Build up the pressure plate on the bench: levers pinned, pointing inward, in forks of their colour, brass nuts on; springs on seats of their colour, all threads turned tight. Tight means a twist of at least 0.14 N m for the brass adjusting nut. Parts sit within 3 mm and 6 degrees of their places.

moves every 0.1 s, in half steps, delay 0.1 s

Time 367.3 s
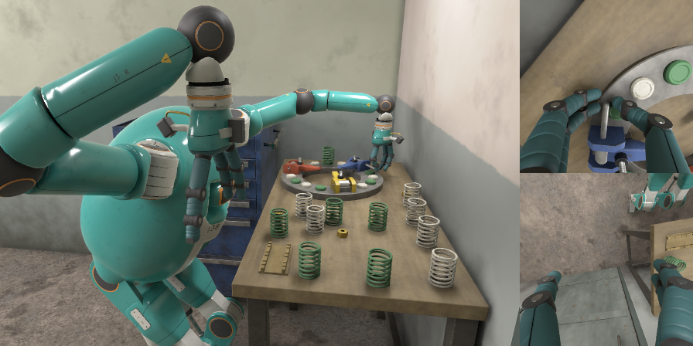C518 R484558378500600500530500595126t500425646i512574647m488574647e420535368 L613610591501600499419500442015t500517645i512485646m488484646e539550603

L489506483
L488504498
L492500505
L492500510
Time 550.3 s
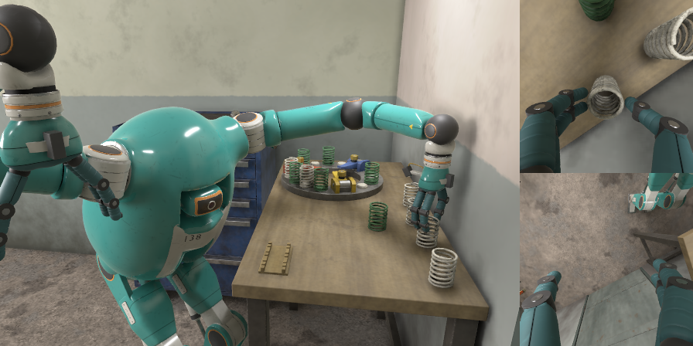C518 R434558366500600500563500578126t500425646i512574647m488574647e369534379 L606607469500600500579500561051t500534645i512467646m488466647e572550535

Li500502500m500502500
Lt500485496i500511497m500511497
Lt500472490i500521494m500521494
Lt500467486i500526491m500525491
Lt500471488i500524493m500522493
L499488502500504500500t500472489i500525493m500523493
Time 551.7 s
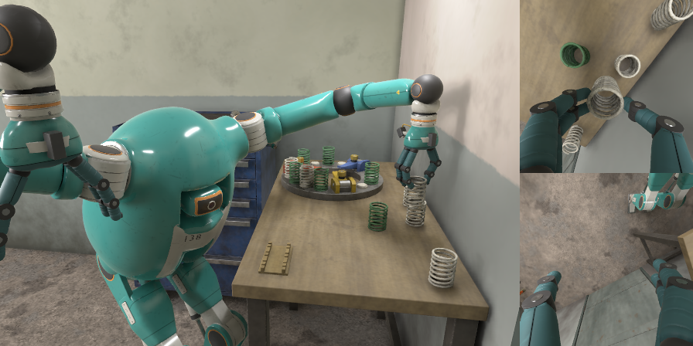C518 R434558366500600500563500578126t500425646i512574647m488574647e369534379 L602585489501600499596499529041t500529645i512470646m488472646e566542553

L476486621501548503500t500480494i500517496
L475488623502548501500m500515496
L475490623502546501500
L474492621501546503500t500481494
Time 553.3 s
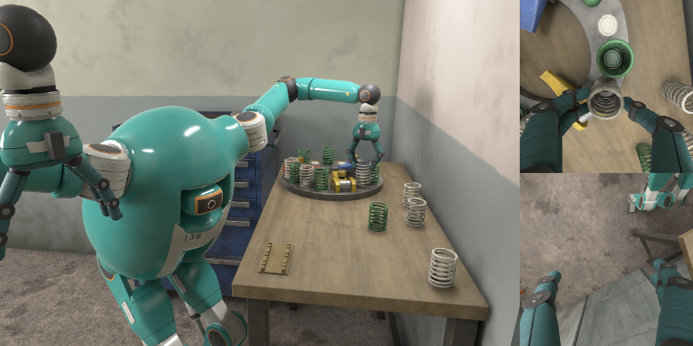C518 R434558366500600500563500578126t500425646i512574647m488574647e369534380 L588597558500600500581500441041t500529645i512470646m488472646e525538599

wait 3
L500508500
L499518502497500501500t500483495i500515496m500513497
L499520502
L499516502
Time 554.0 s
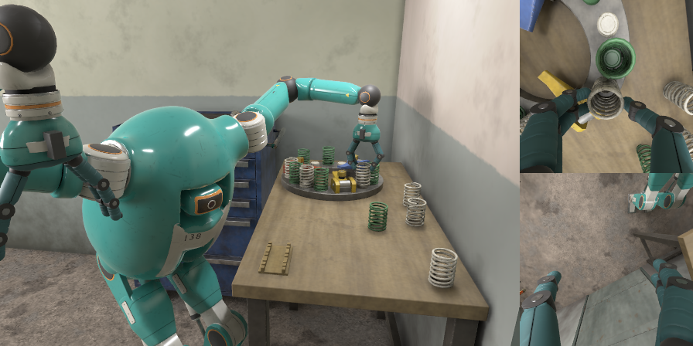C518 R434558366500600500563500578126t500425646i512574647m488574647e369534380 L588599558500600500581500441041t500529645i512470646m488472646e525538599

Lt500482495
hold
L500500500
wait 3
L500502500t500491498i500508499m500507499
Lt500501500i500501500m500501500
Lt500502500i500499500m500499500
L500500500t500502500i500497500m500497500
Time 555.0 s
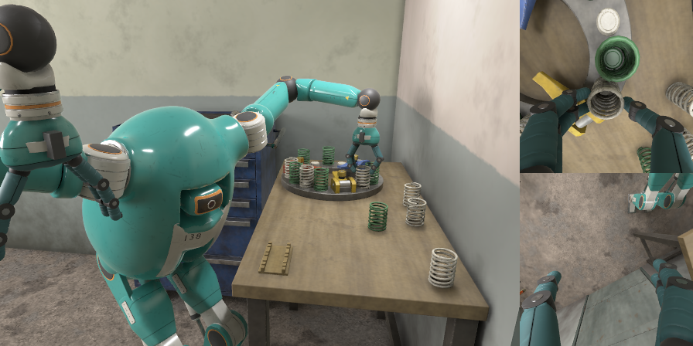C518 R434558366500600500563500578126t500425646i512574647m488574647e369534380 L588601559500600499581500441042t500530645i512470647m488471647e525538599

L500498500t500503500i500496500m500496500
L500492500t500505500i500494500m500493500
L500476500t500505500i500496500
L500460494500502500500m500496500
L502450467500514500500e521506491
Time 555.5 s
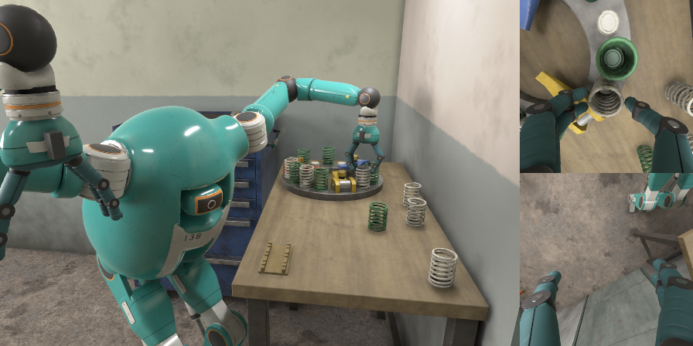C518 R434558366500600500563500578126t500425646i512574647m488574647e369534380 L588599559499600499581500441054t500536645i512465647m488465647e525538599

L506448434500528500500
L507464402500540500500
L508486383500548500500
L509500375500552500500
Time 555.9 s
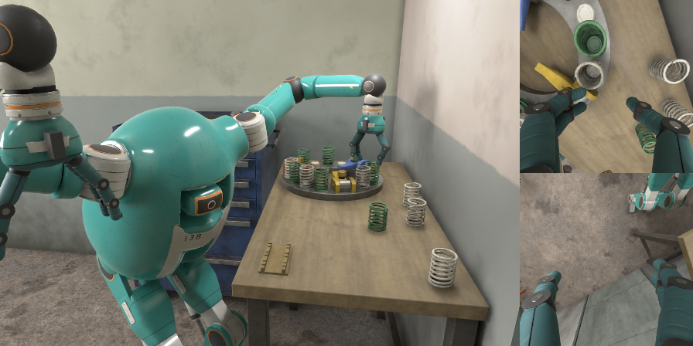C518 R434558366500600500563500578126t500425646i512574647m488574647e369534380 L588589546500600499568500427056t500537645i512464647m488464647e533538595

L509506375500554500500
L507508374500556500500
L507508374498558499500
L508508377498558499500
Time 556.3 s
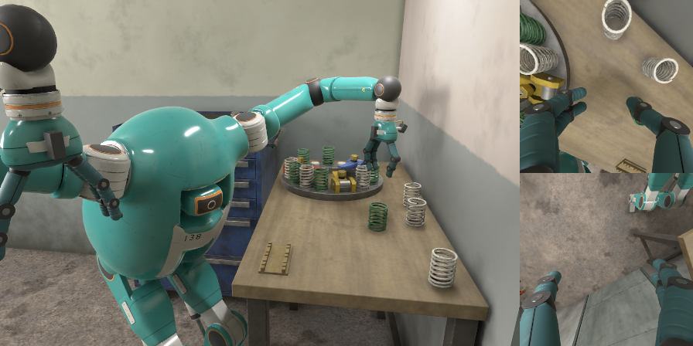C518 R434558366500600500563500578126t500425646i512574647m488574647e369534380 L590589518499600500534500406056t500537645i512464647m488464647e550539580

L508508377500560500500e561508405
L506508376500560500500e553504398
L507508374498560499500e546508395
L508508377498560499500e538508388
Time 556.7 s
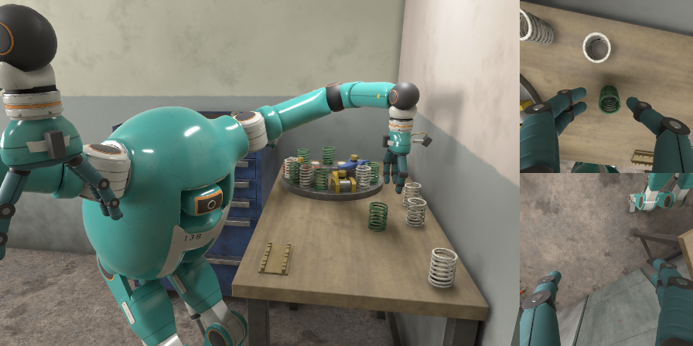C518 R434558366500600500563500578126t500425646i512574647m488574647e369534380 L592591491499600500489500401056t500537645i512464647m488464647e564541560

L508508377498560499500
L508508377499558497500
L508508377499556497500
L506510376498554499500
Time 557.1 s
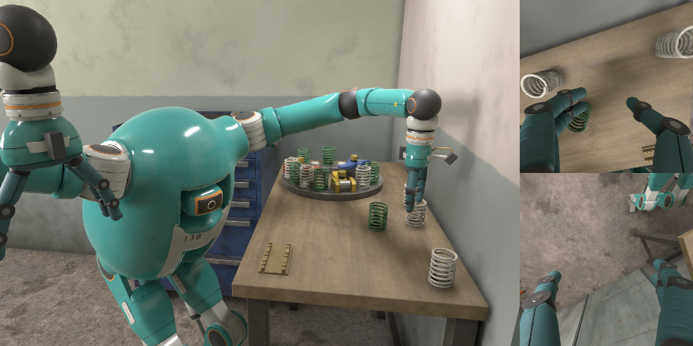C518 R434558366500600500563500578126t500425646i512574647m488574647e369534379 L594593464500600500447500415056t500537645i512464647m488464647e570543535

L506510376500552500500
L506512387500546500500
L506514404498538499500
L506516432499526497500
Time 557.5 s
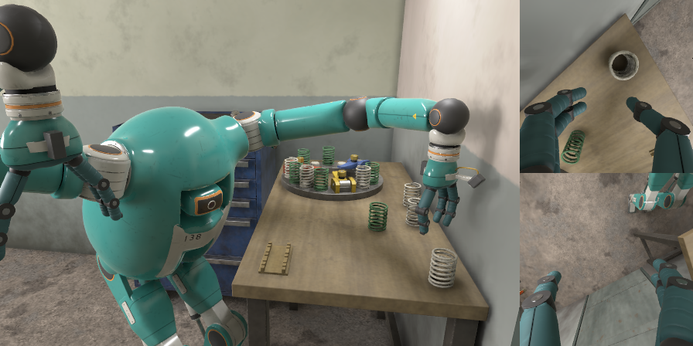C518 R434558366500600500563500578126t500425646i512574647m488574647e369534379 L595594441499600501421500438056t500537645i512464647m488464647e568547507

L504516456499516497500
L501510479
L502504494498502499500
hold
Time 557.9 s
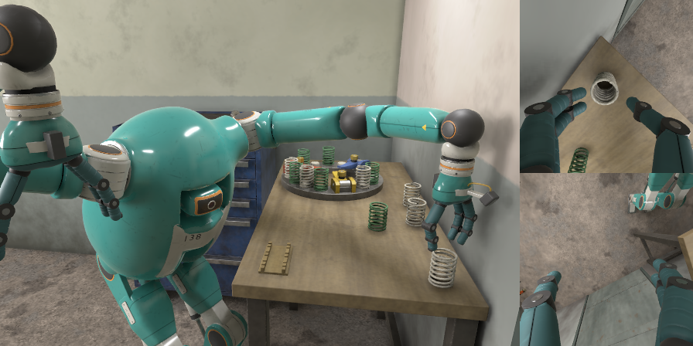C518 R434558366500600500563500578126t500425646i512574647m488574647e369534379 L596598427500600500412500453056t500537645i512464647m488464647e564549494

hold
hold
hold
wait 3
L501514503t500497500i500502500m500502500
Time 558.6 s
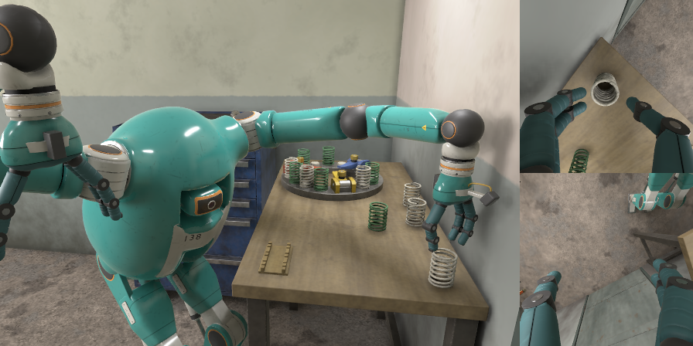C518 R434558366500600500563500578126t500425646i512574647m488574647e369534380 L596598427500600499412500453056t500537645i512464647m488464647e564549495

L503526503502500501500t500489499i500508499m500508499
L502534501t500496500i500504500m500504500
L500536500t500501500i500501500m500501500
L500530500i500497500
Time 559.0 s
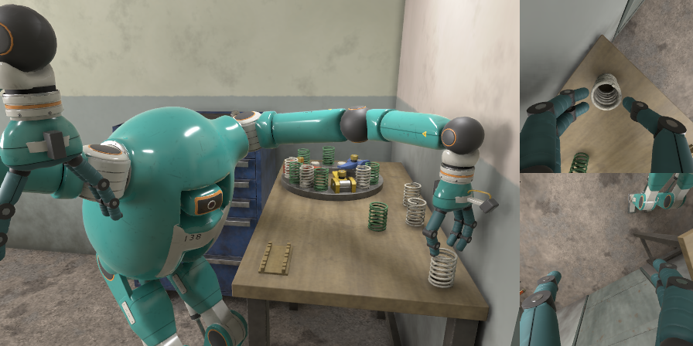C518 R434558366500600500563500578126t500425646i512574647m488574647e369534380 L596602428500600500412500453045t500531645i512469646m488468646e564551495

L500520500m500498500
L498510499
L500504500
hold
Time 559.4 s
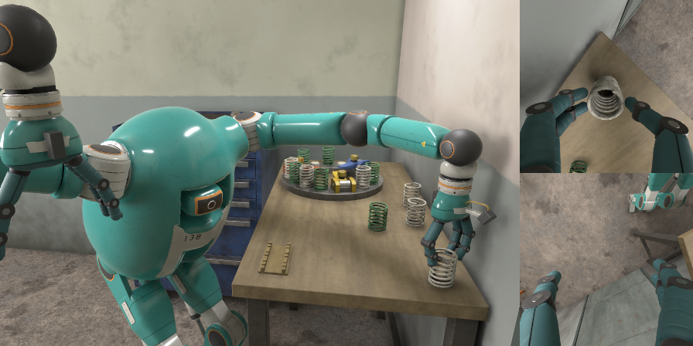C518 R434558366500600500563500578126t500425646i512574647m488574647e369534380 L596607428500600500412500453051t500535645i512466646m488467647e565553495

L500500500
Lt500496500i500504500m500504500
Li500505500m500505500
Lt500496500
Lt500496500i500504500m500504500
Lt500488497i500508498m500509498
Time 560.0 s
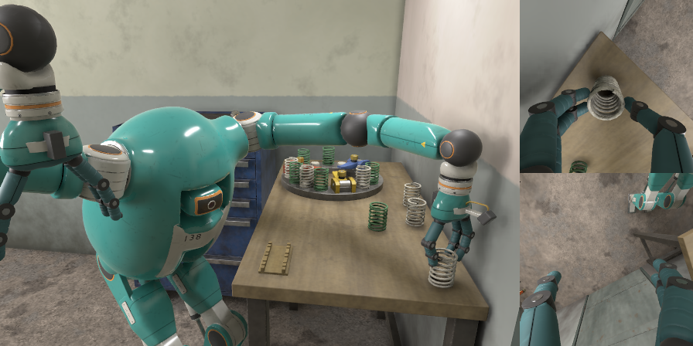C518 R434558366500600500563500578126t500425646i512574647m488574647e369534380 L596607428500600500412500453045t500532645i512470646m488470647e565553495

Lt500475492i500518495m500519495
L500496500t500466486i500526492m500527491
L500478504500498500500t500469488i500524493m500525492
L501454515500494500500t500471488
L498436544501490498500t500473490i500522494m500523493
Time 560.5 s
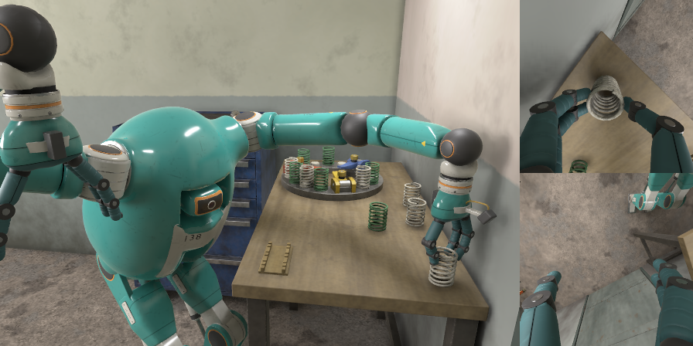C518 R434558366500600500563500578126t500425646i512574647m488574647e369534380 L596607428500600500412500453041t500529645i512471646m488471646e565553495

L499428577501488498500t500475491i500521494m500522493
L500438603500484500500t500476492i500520495m500521494
L499454615499482502500t500477492i500519495
L499468621499482502500m500520494e510478626
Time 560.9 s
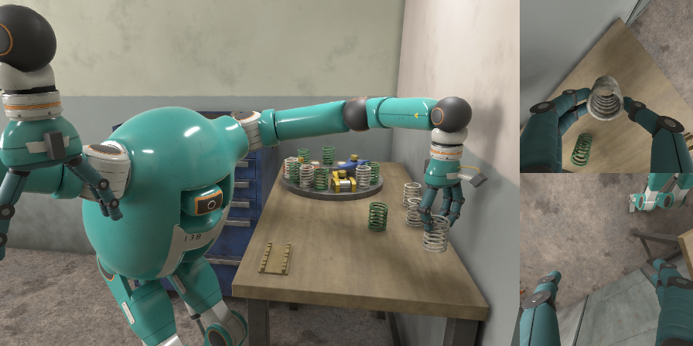C518 R434558366500600500563500578126t500425646i512574647m488574647e369534380 L596592443501600500417501445041t500529645i512471646m488471646e569546512

L500474624500482500500t500478493i500518495m500520495e500480624
L500478626502480501500e490482618
L498482625501480503500
L498480623502480501500
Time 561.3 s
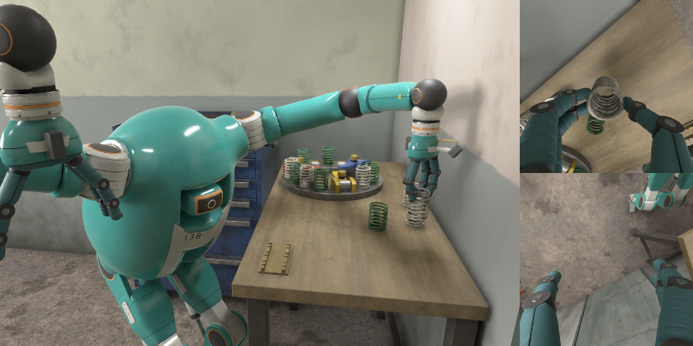C518 R434558366500600500563500578126t500425646i512574647m488574647e369534380 L596587466501600500424501435041t500529645i512471646m488471646e570541539

L500478624502478501500
L500478624500478500500t500479494i500517496m500518495
L498478623500480500500
L498478625502480501500
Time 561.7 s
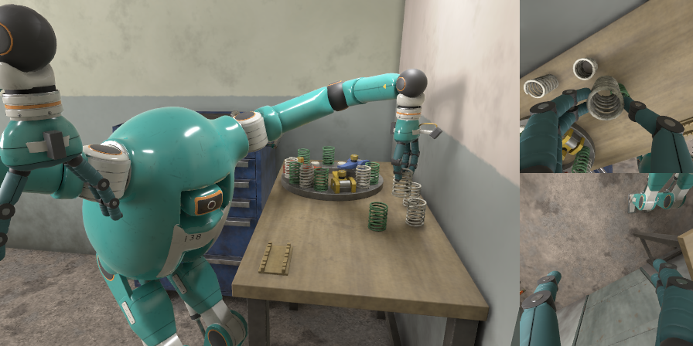C518 R434558366500600500563500578126t500425646i512574647m488574647e369534380 L596582497501600500437500422041t500529645i512471646m488471647e562540562

L500480626502480501500t500480494i500516496
L500478624500480500500
L498478623500480500500t500481494i500515496m500517495
L498480623502480501500
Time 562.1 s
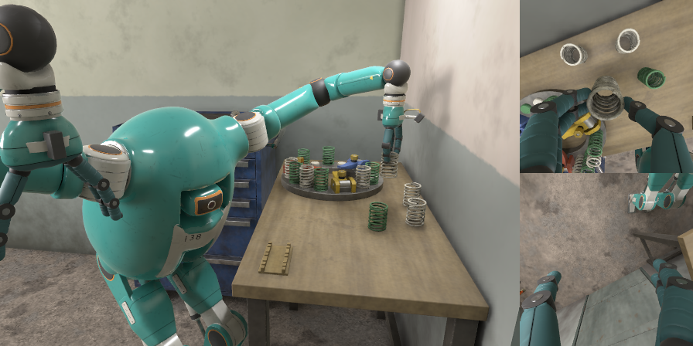C518 R434558366500600500563500578126t500425646i512574647m488574647e369534380 L595578524501600500449500414041t500529645i512471646m488471647e550539580

L500480624502482501500m500516496
L500480624502482501500e447506544
L498486623502482501500
L500496613500484500500e450494530
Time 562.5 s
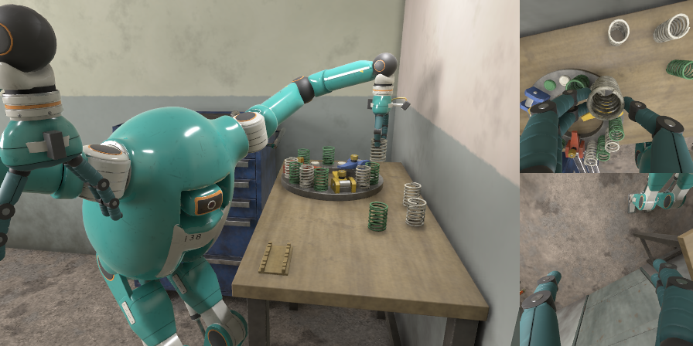C518 R434558366500600500563500578126t500425646i512574647m488574647e369534380 L595574551500600500462500407041t500530645i512471646m488471647e537538592

L499504600500488500500
L500512568502492501500
L501520537502494501500
L501516513
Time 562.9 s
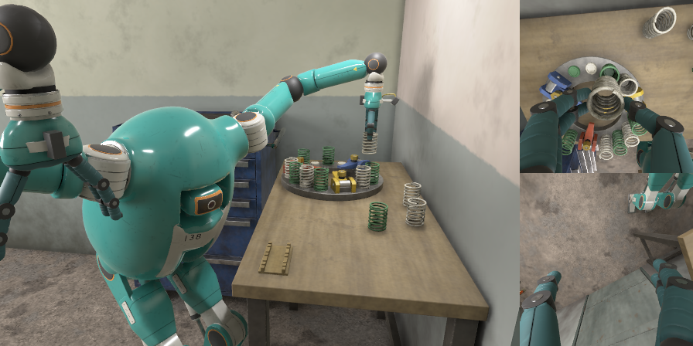C518 R434558366500600500563500578126t500425646i512574647m488574647e369534380 L595575572500600500471500404041t500530645i512471646m488471647e528537597

hold
L498498499501500498500
hold
L500498500
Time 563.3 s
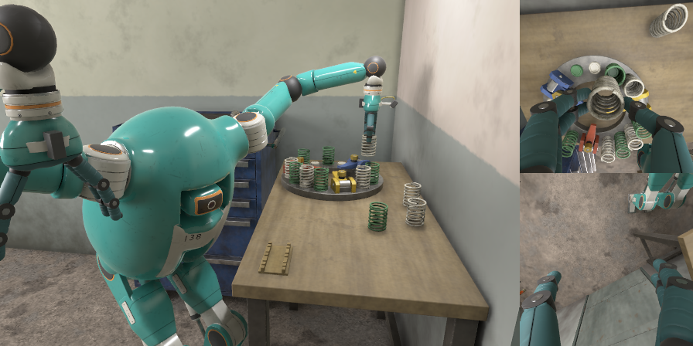C518 R434558366500600500563500578126t500425646i512574647m488574647e369534380 L595577574500600501473501404041t500530645i512471646m488471647e527537598

B500500501
B500500509
B500500524
B499500540
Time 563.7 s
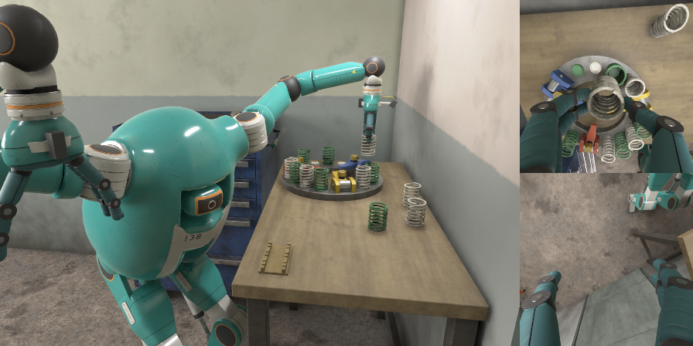C518 R435558366500600500562500578126t500425646i512574647m488574647e370534379 L594577576500600501474501404041t500530645i512471646m488471647e526537599

B499500554
B499500563
B500500568
B500500567
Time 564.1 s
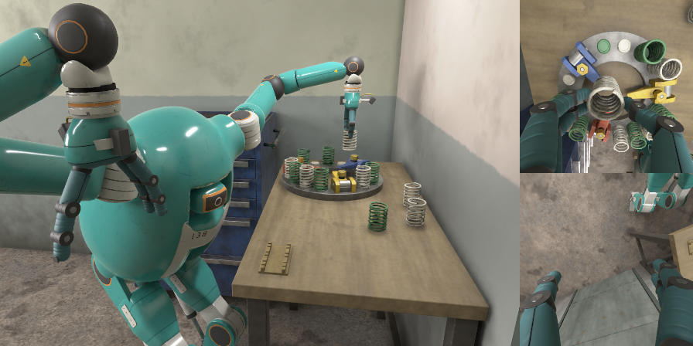C518 R455558367500600500550500587126t500425646i512574647m488574647e389534371 L580577599500600501488501401041t500530645i512471646m488471647e509537611

B500500562
B499500553
B499500539
B500500523
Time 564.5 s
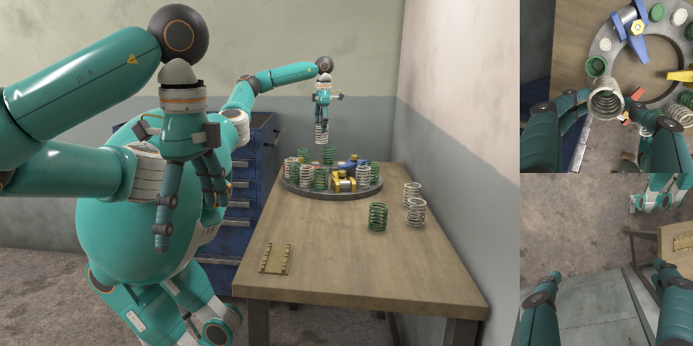C518 R479558373500600500533500595126t500425646i512574647m488574647e414534364 L559577624500600501507501400041t500530645i512471646m488471647e487537623

hold
hold
hold
hold
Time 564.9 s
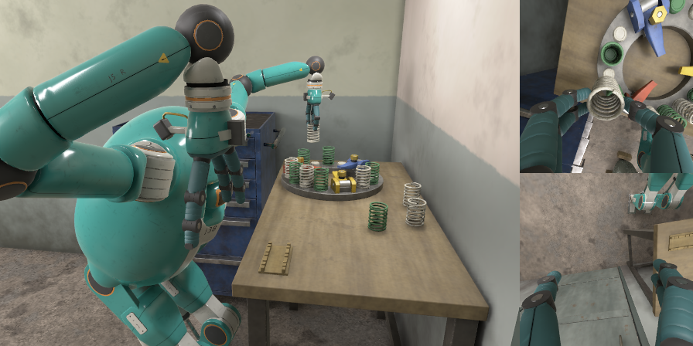C518 R484558375500600500529500596126t500425646i512574647m488574647e419534363 L554577629500600501511501401041t500530645i512471646m488471647e482537625

hold
hold
L501520496
L505546493
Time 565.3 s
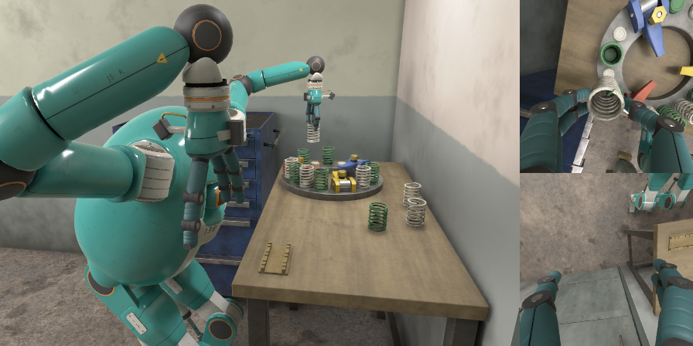C518 R484558375500600500529500596126t500425646i512574647m488574647e419534363 L554577629500600501511501401041t500530645i512471646m488471647e482537625

L505568491
L505580491500502500500
L504568495
L501546498e501508503
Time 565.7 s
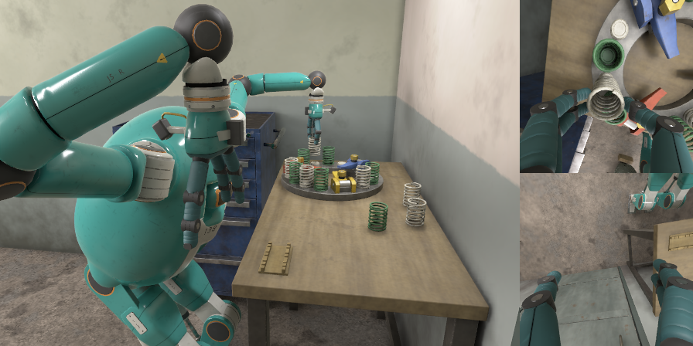C518 R484558375500600500529500596126t500425646i512574647m488574647e419534363 L555593627500600501511501401041t500530645i512471646m488471647e481538625

L500522500498500499500
L500506500
L500498500500500500500
hold
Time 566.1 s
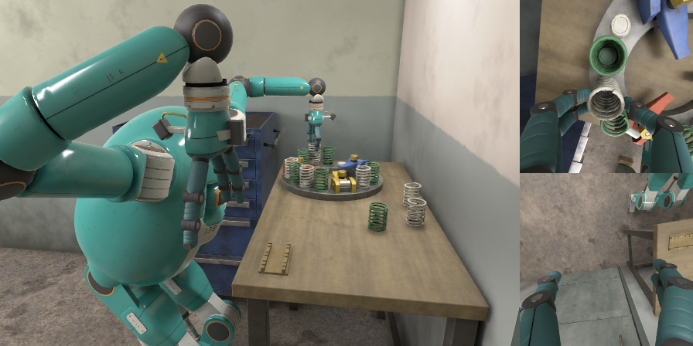C518 R484558375500600500529500596126t500425646i512574647m488574647e419534363 L555597627500600500511500401041t500530645i512471646m488471647e481539625

L500500500
L504504501501500498500
L507508503
L506512502501502498500
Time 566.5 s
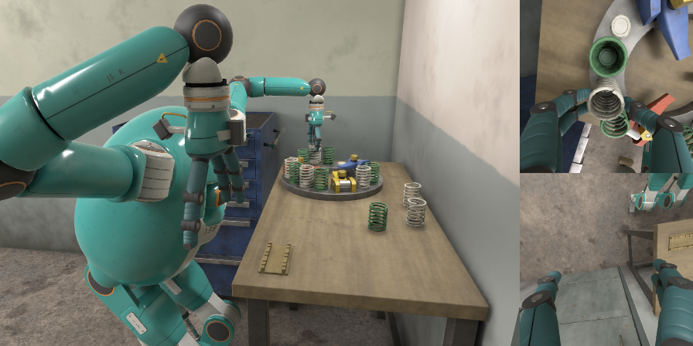C518 R484558375500600500529500596126t500425646i512574647m488574647e419534363 L556598627501600501510501401041t500530645i512471646m488471647e481539625

L501516503
L497514501
L500510500
L500504500
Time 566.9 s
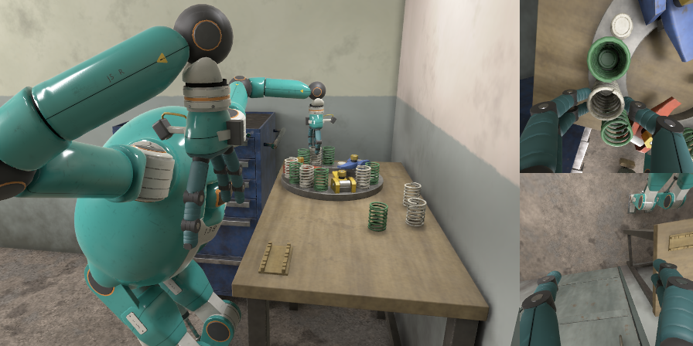C518 R484558375500600500529500596126t500425646i512574647m488574647e419534363 L556601628501600501510501400041t500530645i512471646m488471647e481539625

hold
hold
L500502500t500490498i500507499m500508499
Lt500499500i500501500m500501500
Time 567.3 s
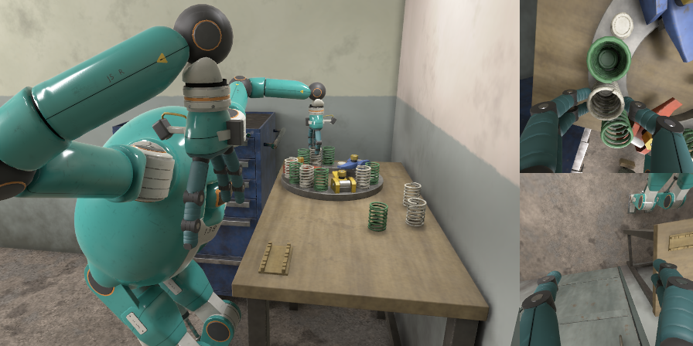C518 R484558375500600500529500596126t500425646i512574647m488574647e419534363 L556601628501600501510501400041t500530645i512471646m488471647e481539625

Lt500502500i500499500m500499500
L500500500t500503500i500498500m500498500
L500498500t500504500i500496500m500497500
L500492500t500505500i500494500m500494500
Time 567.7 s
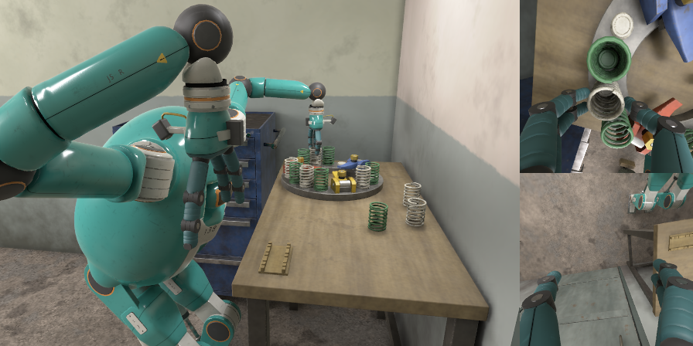C518 R484558375500600500529500596126t500425646i512574647m488574647e419534363 L556601628501600501510501400047t500532645i512469647m488469647e481539625

L500474500t500505500i500495500
L500458494
L508448462500512500500m500499500
L515448427500524500500e520504499
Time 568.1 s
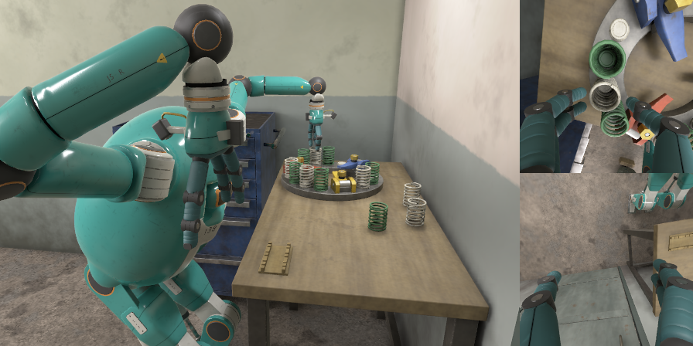C518 R484558375500600500529500596126t500425646i512574647m488574647e419534363 L557595626501600501509501400056t500537645i512464647m488463647e481538625

L520466396500534500500e535506498
L521486382499540502500e544504495
L522500374499544502500
L523506372499546502500
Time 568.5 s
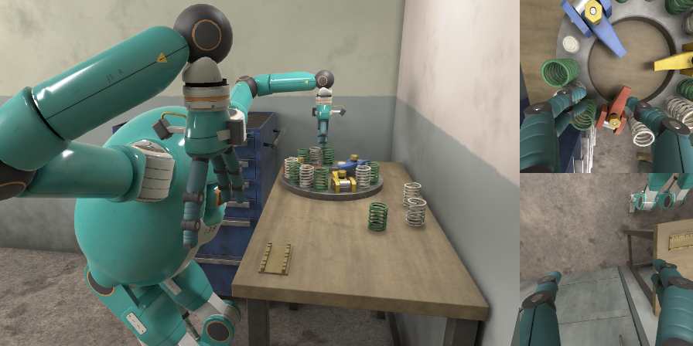C518 R484558375500600500529500596126t500425646i512574647m488574647e419534363 L561589604501600501482501402057t500538645i512464647m488464647e488539625

L522510374499548502500
L522510374497548501500
L522508374498550499500
L522508374498550499500
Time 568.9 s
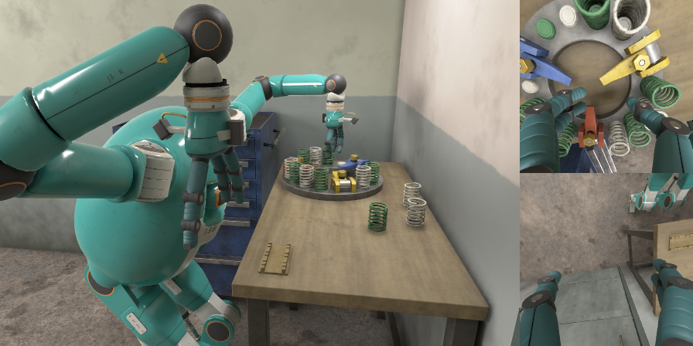C518 R484558375500600500529500596126t500425646i512574647m488574647e419534363 L566590576501600501448501415057t500538645i512464647m488464647e503539620

L524508374497550501500
L524508374499550502500e593504439
L522508374500550500500e591502428
L522508374498550499500e585504421
